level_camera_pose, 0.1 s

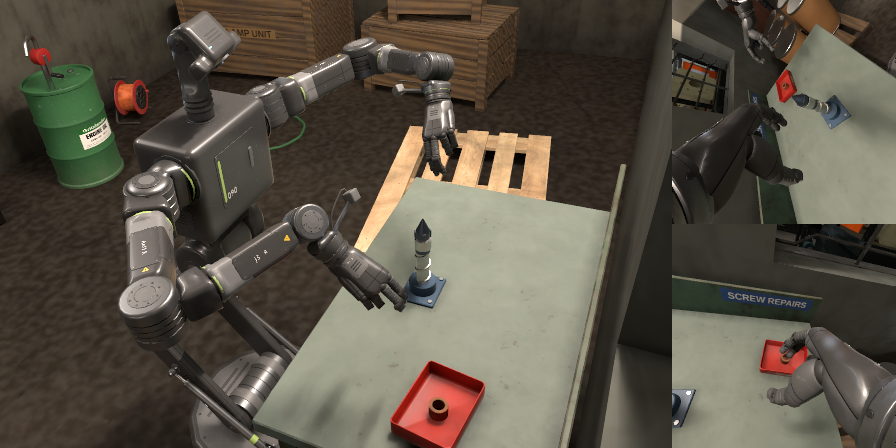R 28 830 883, 30 91 28, 69 0 -73, 60, tips 15 9 125, 23 84 125, 7 84 125, -10 40 66, -21 40 59. L 197 774 1275, 31 94 -12, 37 0 93, 75, tips 15 -1 125, 23 -92 126, 6 -92 125, -10 -40 66, -21 -39 60. Base. Camera 1072, -5 59 80, 100 8 0
R507707471530591528569500427060t500500500i500500500m500500500r500500500l500500500 L549693569531594488537500593075t500500500i500500500m500500500r500500500l500500500 B500500500

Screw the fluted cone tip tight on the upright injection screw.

Rl499500499 L552692574537592489527501596076m501500500l501500499
